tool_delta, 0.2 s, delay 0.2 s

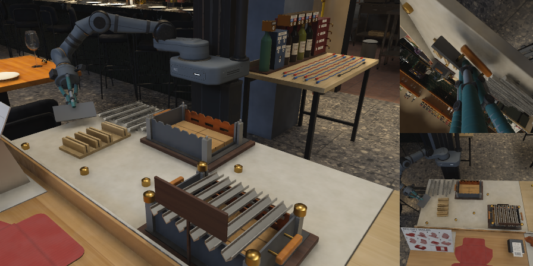R -518 476 1305, 36 55 -76, -26 84 48, 9. Base. Camera 544, 0 41 91, 100 0 0

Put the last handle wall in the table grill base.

R460432522489498459491 B500500500
